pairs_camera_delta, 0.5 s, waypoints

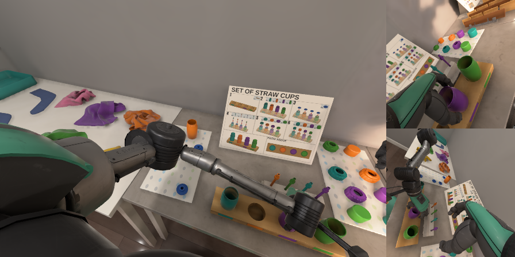R 441 94 320, 2 71 71, -64 -53 55, 65, tips 15 7 125, 24 87 126, 7 86 125, -10 40 66, -21 39 60. L 312 275 486, 0 73 68, -77 43 -47, 65, tips 15 -6 125, 24 -86 125, 6 -87 125, -10 -40 61, -21 -39 55. Base. Head 28 42. Camera 614, -1 -73 -69

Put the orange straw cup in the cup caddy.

R: position x=+0 y=+0 z=+0 grip=+1 thumb thumb_x=+0 thumb_y=+0 thumb_z=+0 index index_x=+0 index_y=+1 index_z=+0 middle middle_x=+0 middle_y=+0 middle_z=+0 ring ring_x=+0 ring_y=+0 ring_z=-1 little little_x=+0 little_y=+0 little_z=+0 | L: position x=+0 y=-6 z=-5 grip=+1 thumb thumb_x=+0 thumb_y=+0 thumb_z=+0 index index_x=+0 index_y=+0 index_z=+0 middle middle_x=+0 middle_y=+0 middle_z=+0 ring ring_x=+0 ring_y=+0 ring_z=+4 little little_x=+1 little_y=+0 little_z=+4 | base forward=+0 left=+0 turn_left=+0.0
